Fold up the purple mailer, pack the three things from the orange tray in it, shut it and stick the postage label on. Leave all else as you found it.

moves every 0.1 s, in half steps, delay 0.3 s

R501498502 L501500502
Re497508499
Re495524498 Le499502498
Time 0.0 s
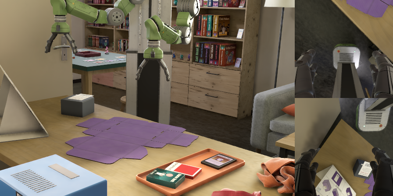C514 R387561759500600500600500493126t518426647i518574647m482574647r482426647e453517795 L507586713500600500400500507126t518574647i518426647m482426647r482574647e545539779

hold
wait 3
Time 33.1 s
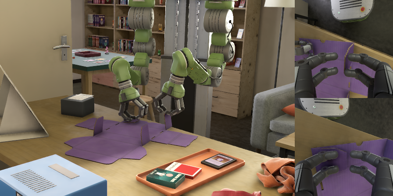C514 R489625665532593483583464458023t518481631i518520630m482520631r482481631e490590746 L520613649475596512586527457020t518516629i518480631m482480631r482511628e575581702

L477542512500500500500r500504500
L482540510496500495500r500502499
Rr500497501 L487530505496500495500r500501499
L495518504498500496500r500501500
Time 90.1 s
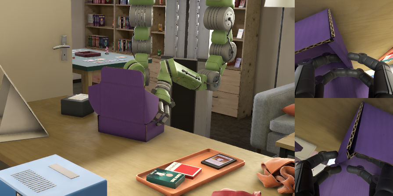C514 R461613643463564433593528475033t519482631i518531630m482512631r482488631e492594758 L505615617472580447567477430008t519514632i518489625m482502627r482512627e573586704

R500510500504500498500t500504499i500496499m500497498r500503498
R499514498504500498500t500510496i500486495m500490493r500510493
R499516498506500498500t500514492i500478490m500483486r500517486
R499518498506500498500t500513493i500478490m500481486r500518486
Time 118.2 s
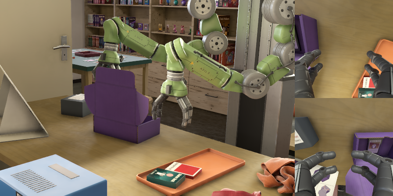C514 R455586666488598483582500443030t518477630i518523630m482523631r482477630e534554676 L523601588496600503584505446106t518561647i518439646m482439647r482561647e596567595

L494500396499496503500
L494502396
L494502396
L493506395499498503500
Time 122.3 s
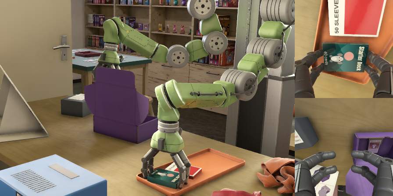C514 R455586666488598483582500443030t518477630i518523630m482523631r482477630e534554676 L514624516497600501587503451095t518558647i518447646m482447646r482557646e576562564

L503484503t500486501r500479501
L503462501
L502432499r500479501
L502418506
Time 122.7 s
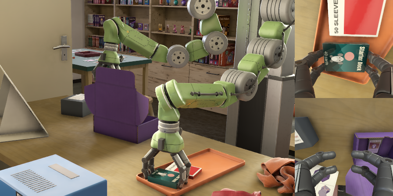C514 R455586665488598483582500443030t518477630i518523630m482523631r482477630e534554676 L515624516497600501587503451091t518556646i518450646m482450646r482556646e576562564

L503424518
L506442534
L508464562502502499500
L510480587
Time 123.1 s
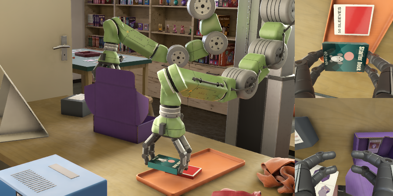C514 R455586665488598483582500443030t518477630i518523630m482523631r482477630e534554676 L515611517496600502587504451091t518556647i518449647m482449647r482556646e576560564

L513490603
L514490607502502499500
L513492609502504499500
L513494609
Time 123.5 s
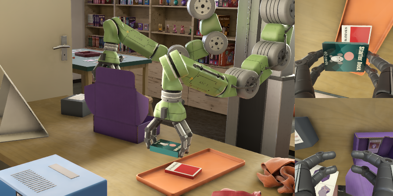C514 R455586665488598483582500443030t518477630i518523630m482523631r482477630e534554676 L516604531496600502587505450091t518556647i518449647m482449647r482556646e579562570

L513494609501502497500
L513494609502502499500
L513494609502504499500
L515494609
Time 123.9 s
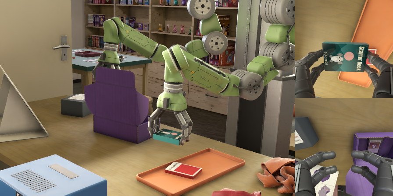C514 R455586665488598483582500443030t518477630i518523630m482523631r482477630e534554676 L519603553496600502586504449091t518556647i518449647m482449647r482556646e586566582

L514492607500502500500
L512494608500502500500
L507494605502504499500
L497494601
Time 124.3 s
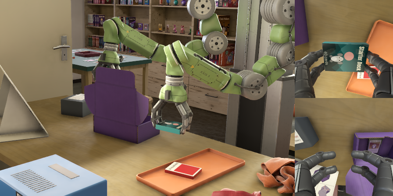C514 R455586665488598483582500443030t518477630i518523630m482523631r482477630e534554676 L522602576496600502585504447091t518556647i518449647m482449647r482556646e593567591

L470496588
L445498575502502499500
L425498564502504499500
L414496558
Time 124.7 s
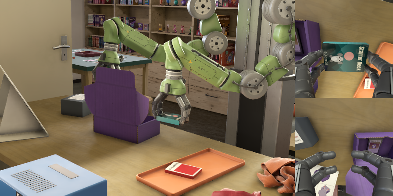C514 R455586665488598483582500443030t518477630i518523630m482523631r482477630e534554676 L522601597497600502584504445091t518556647i518449647m482449647r482556646e596568597

L408496554501504502500
L408496554
L408496554502502504500
L409496553502502504500
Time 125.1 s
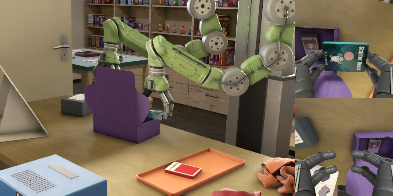C514 R455586665488598483582500443030t518477630i518523630m482523631r482477630e534554676 L506601610498600502583503444091t518556647i518449647m482449647r482556646e581567601

L422496546
L437496537502502504500
L465496521
hold
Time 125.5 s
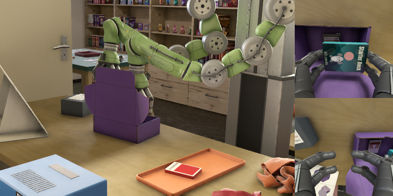C514 R455586666488598483582500442030t518477630i518523630m482523631r482477630e534554676 L487601622498600502582503442091t518556647i518449647m482449647r482556646e563560607

L501496497
hold
L501502497
L497524499
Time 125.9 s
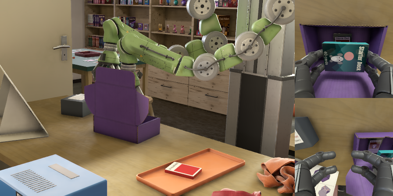C514 R455586666488598483582500443030t518477630i518523630m482523631r482477630e534554676 L480601626497600502581504442091t518556647i518449647m482449647r482556646e556555610

L496548502
L496564502
L494570502501502502500
L496560502
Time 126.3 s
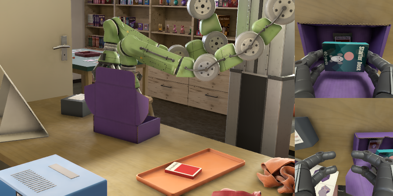C514 R455586666488598483582500443030t518477630i518523630m482523631r482477630e534554676 L480604626497600502581504442091t518556647i518449647m482449647r482556646e556555610

L500546500
L502534499
L504530498
L504518500
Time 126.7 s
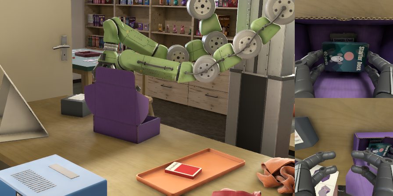C514 R455586665488598483582500443030t518477630i518523630m482523631r482477630e534554676 L478617626497600503581504441091t518556647i518449647m482449647r482556646e556557610

hold
hold
hold
L502504499500500500500t500493500i500510500m500510500r500490501
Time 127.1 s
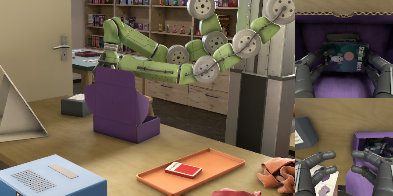C514 R455586666488598483582500443030t518477630i518523630m482523631r482477630e534554676 L478622626496600503581505441091t518556647i518449647m482449647r482556646e556557610

Lt500499500i500500501m500500501r500500501
Lt500501500i500499500m500499500r500501500
L504502500t500501500i500498500m500498500r500501500
Lt500502500i500498500m500498500r500501500
Lt500503500i500497500m500497500r500502500
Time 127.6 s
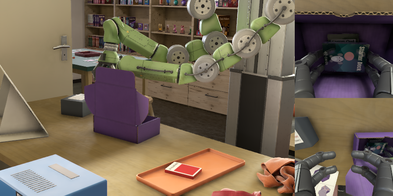C514 R455586665488598483582500443030t518477630i518523630m482523631r482477630e534554676 L478622626497600502581504441092t518557646i518449647m482449647r482557646e556557610

Lt500507500i500491500m500491500r500507500
Lt500505500m500491500r500506500
Lr500503500
Lt500499500i500497500
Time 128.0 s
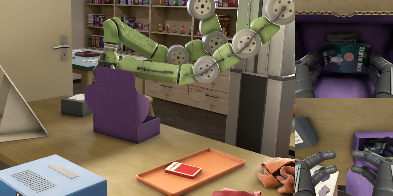C514 R455586665488598483582500443030t518477630i518523630m482523631r482477630e534554676 L478623627497600502581504441097t518559646i518446647m482446647r482559646e556557610

Lt500499500
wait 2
L502496499
L502492499
L504484500499500498500
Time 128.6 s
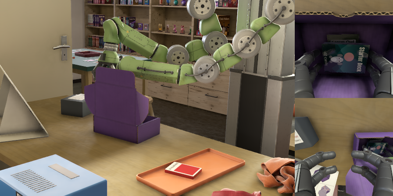C514 R455586665488598483582500443030t518477630i518523630m482523631r482477630e534554676 L478623627496600502581504441110t518563646i518437647m482437647r482563646e556557610

L506464504498500496500
L507438506496500495500
L512422504
L518418497
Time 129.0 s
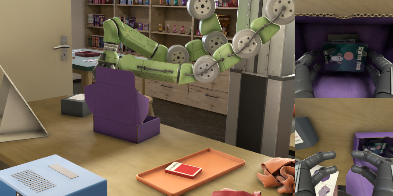C514 R455586665488598483582500443030t518477630i518523630m482523631r482477630e534554676 L479621627497600502581503441110t518563646i518437647m482437647r482563646e556557610

L529432486499504498500
L539454475499512498500
L556478464499522498500
L574492454499528498500
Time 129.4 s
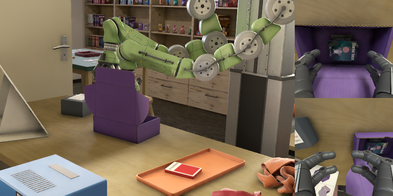C514 R455586666488598483582500443030t518477630i518523630m482523631r482477630e534554676 L481605627498600501581502441110t518563646i518437647m482437647r482563646e556555611

L586498447499532498500
L590500445499534498500
L591502443499534498500
L593502442498534496500
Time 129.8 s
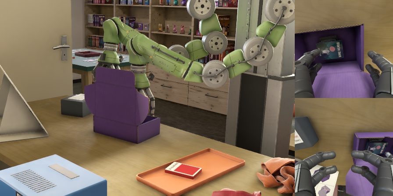C514 R455586665488598483582500443030t518477630i518523630m482523631r482477630e534554676 L493601619499600501570501429110t518563646i518437647m482437647r482563646e564561607

L588502442498536496500
L580502443499536498500
L568502435499536498500
L555502425499534498500
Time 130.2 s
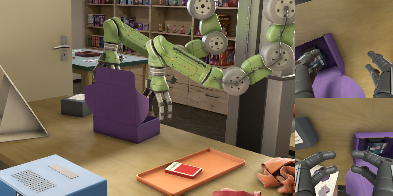C514 R455586665488598483582500443030t518477630i518523630m482523631r482477630e534554676 L511601607499600501551501414110t518563646i518437647m482437647r482563646e581566601

L540504414497534499500
L525504409497536499500
L516504404499538498500
L514504403499538498500
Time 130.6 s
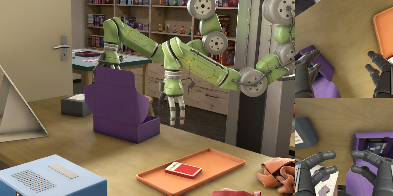C514 R455586666488598483582500443030t518477630i518523630m482523631r482477630e534554676 L524601593499600501528502404110t518563646i518437647m482437647r482563646e595566597

L512502404497538499500
L510502405498538501500
L512504404498536501500
L511508402498536501500
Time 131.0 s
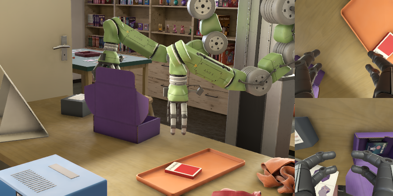C514 R455586665488598483582500443030t518477630i518523630m482523631r482477630e534554676 L526602573500600501501501400110t518563646i518437647m482437647r482563646e597564592

L511510402498538501500
L510514405498538501500
L511516413498534501500
L510514424498530501500
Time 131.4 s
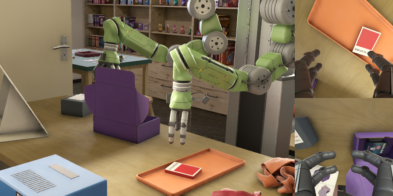C514 R455586665488598483582500443030t518477630i518523630m482523631r482477630e534554676 L528603552500600501474501403110t518563646i518437647m482437647r482563646e594562587

L506508448498520501500
L504504474498510501500
hold
hold
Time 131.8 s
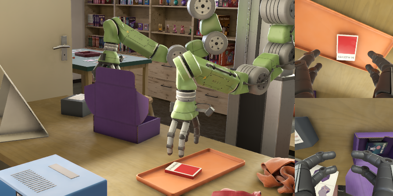C514 R455586665488598483582500443030t518477630i518523630m482523631r482477630e534554676 L530606535500600501452501412110t518563646i518437647m482437647r482563646e591560579

L502498504
hold
hold
hold
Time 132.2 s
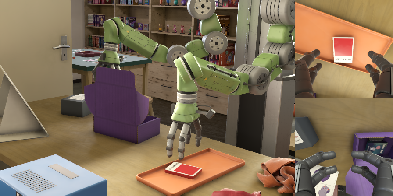C514 R455586665488598483582500443030t518477630i518523630m482523631r482477630e534554676 L530607533500600501450501413110t518563646i518437647m482437647r482563646e590560578

hold
L502510504t500494500i500505500m500505500r500494500
L502520504t500489500i500511500m500510500r500488500
L502524504498500501500t500489500i500511500m500511500
L503524501t500499501i500503501m500503501r500496501
L503526503t500505500i500501500m500501500r500498500
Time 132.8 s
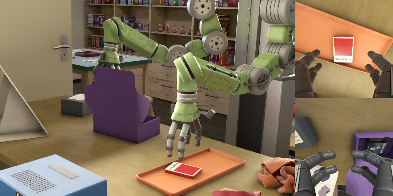C514 R455586665488598483582500443030t518477630i518523630m482523631r482477630e534554676 L530607534500600501450501413108t518562646i518437647m482438647r482562646e591560578

L503524501t500502500i500502500m500502500r500498500
L501524502t500498499i500503499m500503499
L501526502t500494500
L503528501t500494500i500506500m500506500r500492500
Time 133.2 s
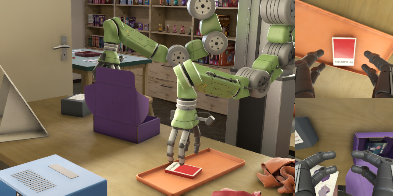C514 R455586665488598483582500443030t518477630i518523630m482523631r482477630e534554676 L530613534500600500450500413094t518556647i518445647m482446647r482553647e591563579

L503532501t500498500i500501500m500501500r500499500
L503536501t500498500i500505500m500505500r500496500
L503536501t500501500i500498500m500498500r500504500
L503522501
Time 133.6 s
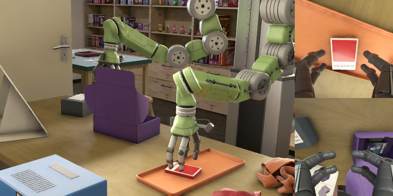C514 R455586665488598483582500443030t518477630i518523630m482523631r482477630e534554676 L530619534500600500450500413086t518552647i518449647m482449647r482550646e592565579

hold
Li500498500m500498500
Li500497500m500497500r500502500
Lt500496500i500503500m500503500r500497500
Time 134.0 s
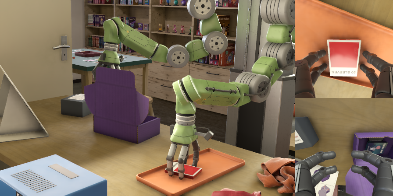C514 R455586665488598483582500443030t518477630i518523630m482523631r482477630e534554676 L530624534500600500450500413084t518551647i518451646m482451646r482549646e592567579

Lt500494500i500505500m500505500r500495500
Li500506500
Lm500506500r500494500
Lt500498500i500506501m500506501r500494501
Li500506501m500506501r500494501
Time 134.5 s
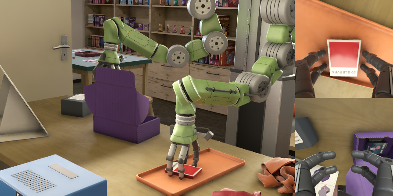C514 R455586665488598483582500443030t518477630i518523630m482523631r482477630e534554676 L530624534500600500450500413081t518548647i518451646m482451646r482550646e592567579

Lt500503500r500494501
Lt500504500m500505500r500495500
Li500505500m500505500r500495500
L504510500i500505500m500505500r500495500
Lm500505500r500495500
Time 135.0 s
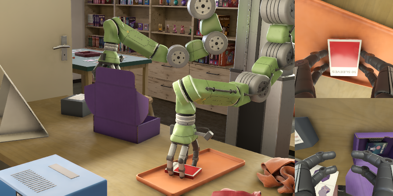C514 R455586666488598483582500443030t518477630i518523630m482523631r482477630e534554676 L529624535500600500450500413076t518546647i518455647m482455647r482545647e592567579

Li500505500r500495500
Li500505500m500505500
Lm500501500r500499500
Li500505500
Li500505500
hold
L504508500i500506501
hold
Lt500498500i500502501m500502501r500498501
Lt500494500i500508500m500508500r500492500
Lt500489500i500514499m500514499r500486499
Lt500487499i500520498m500519498r500481498
Lm500518498r500481498
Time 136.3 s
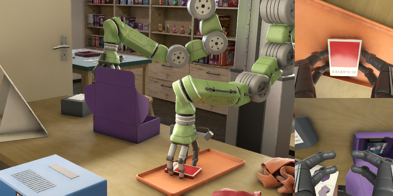C514 R455586666488598483582500443030t518477630i518523630m482523631r482477630e534554676 L529624534500600500450500413075t518548647i518457646m482457646r482544646e592567579

L504506500t500491499i500518498r500481498
L504488500
L504464500
L502434499
L502420504498498501500
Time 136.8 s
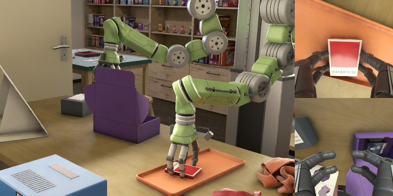C514 R455586666488598483582500443030t518477630i518523630m482523631r482477630e534554676 L529624535500600500450500413067t518543647i518459646m482459646r482542646e592567579

L501426517500494500500
L499442533500488500500
L496464558499478498500
L494480580501468497500
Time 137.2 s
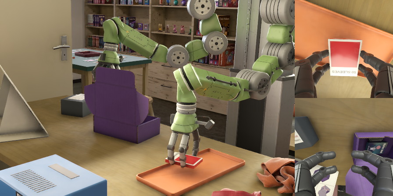C514 R455586665488598483582500443030t518477630i518523630m482523631r482477630e534554676 L530613534499600499451499413067t518543647i518460646m482460646r482542646e592564579

L493488592502464499500
L492492596500462500500
L493494598500462500500
L494494600502462499500e514502529
